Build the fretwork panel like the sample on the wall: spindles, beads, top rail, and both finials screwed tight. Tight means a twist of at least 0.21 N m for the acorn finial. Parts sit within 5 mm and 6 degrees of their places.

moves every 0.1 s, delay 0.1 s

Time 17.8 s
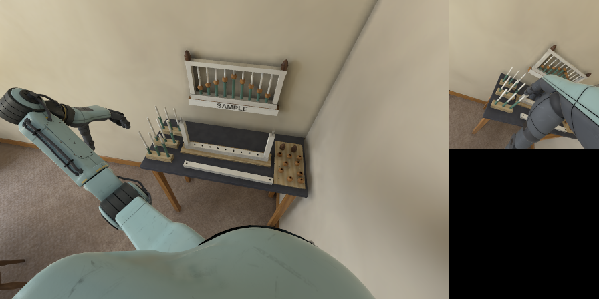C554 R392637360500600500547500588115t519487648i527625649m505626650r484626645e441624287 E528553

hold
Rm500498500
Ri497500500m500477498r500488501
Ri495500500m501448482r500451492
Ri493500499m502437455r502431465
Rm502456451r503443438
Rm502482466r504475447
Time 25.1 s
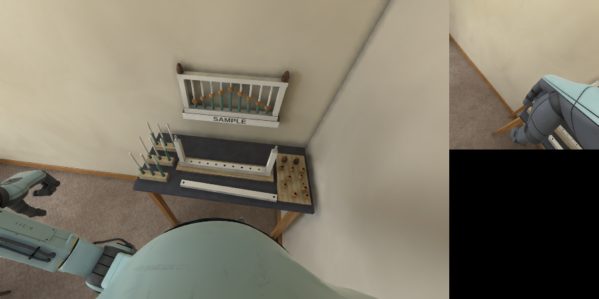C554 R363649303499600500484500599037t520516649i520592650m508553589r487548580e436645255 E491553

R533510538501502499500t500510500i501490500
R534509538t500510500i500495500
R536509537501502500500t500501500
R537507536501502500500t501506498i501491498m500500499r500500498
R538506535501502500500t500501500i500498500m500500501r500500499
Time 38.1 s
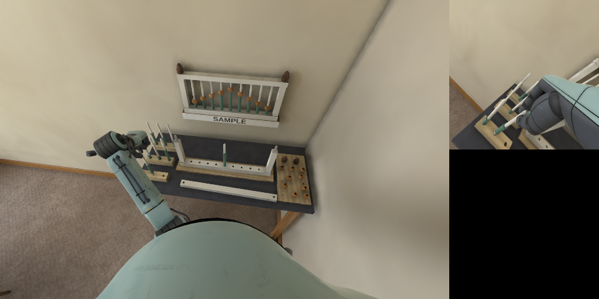C554 R410672366499600506495494600000t519542648i523565650m508553580r487549572e467658276 E491553

R506483500
R513491500m500501497r500501497
R521497500
R530500500
R537500501
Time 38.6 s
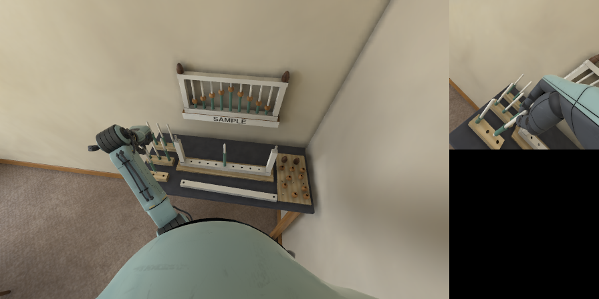C554 R418666366500600506495494600000t519542648i523565650m508554576r487551568e469658278 E491553

R545500501
R550499500
R553499500
R554499500
R553499501
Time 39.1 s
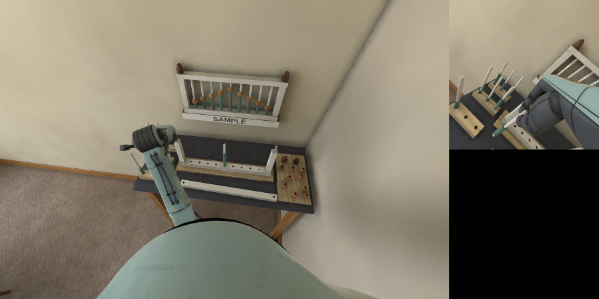C554 R444665366499600506495494600000t519542648i523565650m508554576r487551568e481663274 E491553

R552499501
R552499500t502509497r500501500
R553499500
R553499501
R553499502
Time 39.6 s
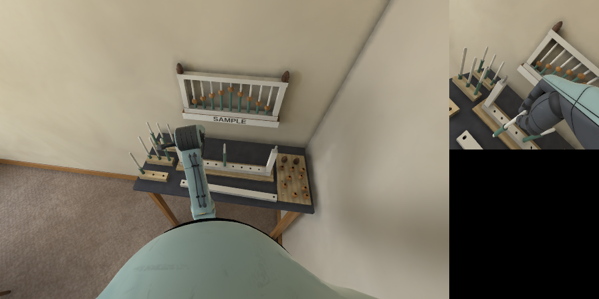C554 R473665367499600506495494600000t520541648i523565650m508554576r487552568e494666271 E491553

R552499504
R552499506
R552499508
R552499510
R549499510
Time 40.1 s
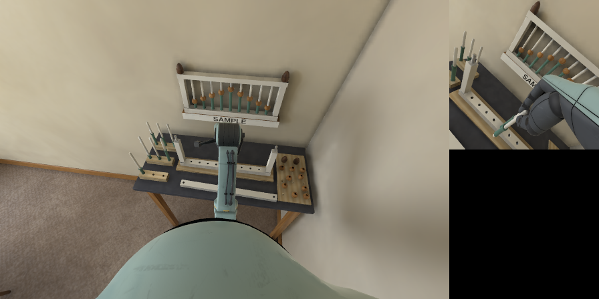C554 R503664370499600506495494600000t520541648i523565650m508554576r487552568e504666272 E491553

R546499510
R539500509
R531500508
R521503506t503510498
R512505503
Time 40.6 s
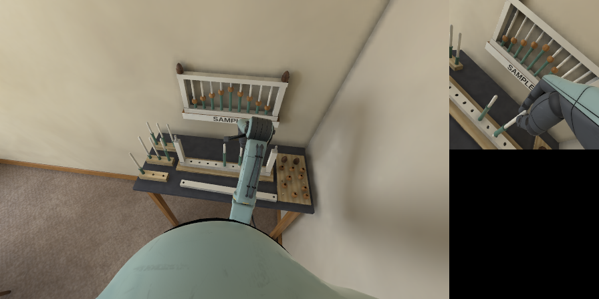C554 R524664375499600506495494600000t520541648i523565650m508554576r487552568e513663278 E491553

R505505501
R501504500
R500503500
R500503500
hold
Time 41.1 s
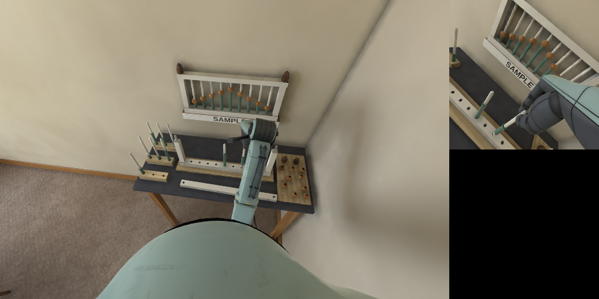C554 R527667376500600506495494600000t521541649i523565650m508554576r487552568e514664277 E491553

hold
hold
R500503501
R501507503
R501509502
R500508501
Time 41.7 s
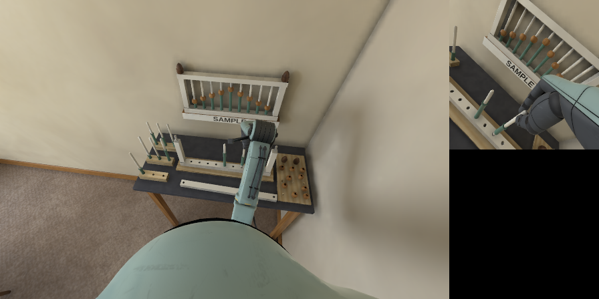C554 R527669377500600506495494600000t521541649i523565650m508554576r487552568e514664277 E491553

R500505500
hold
hold
hold
R500505499
R499510499
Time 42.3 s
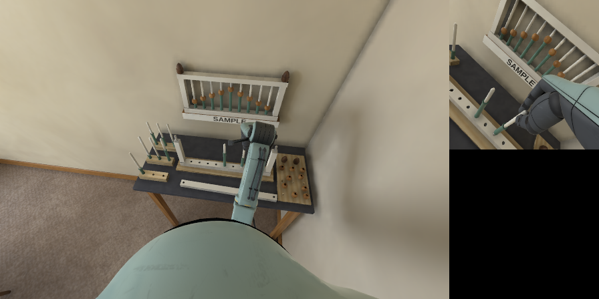C554 R527671377500600506495494600000t521541649i523565650m508554576r487552568e514664275 E491553

R499510499
R500508499
R500505499
hold
hold
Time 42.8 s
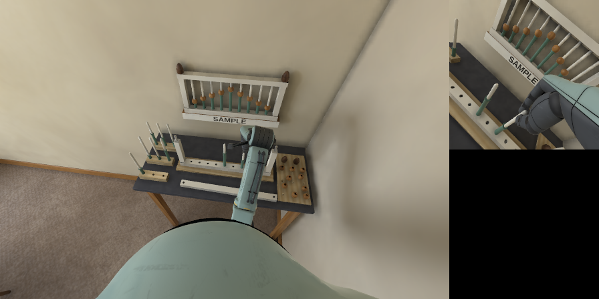C554 R527675376500600506495494600000t521541649i523565650m508554576r487552568e513665273 E491553

R500501500t500505498i500495498
Rt500501500i500499500
R500501500t500499500i500501500
hold
Rt500499500i500501500
R500498500i500501500
R499486499t501495500i500505500m500500501r500500501
R498475498t500492500i499511499m500501504r500498505
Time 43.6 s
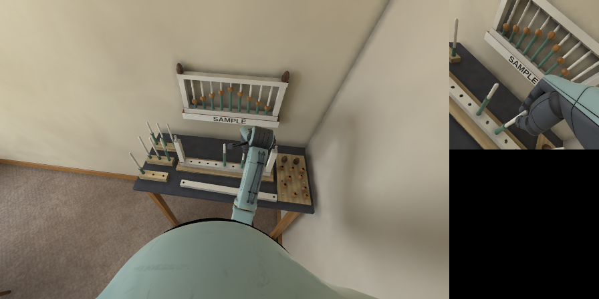C554 R527675376500600506495494600002t520539649i522567651m508554576r487552568e513665273 E491553

R492479493t499491500i498512500m500500506r500497508
R483487487t499495500i498508500m500499509r500497508
R471491478t499499500m500499505r500499506
R462491471t500502500r500500504
R457492470t500502500m499500503
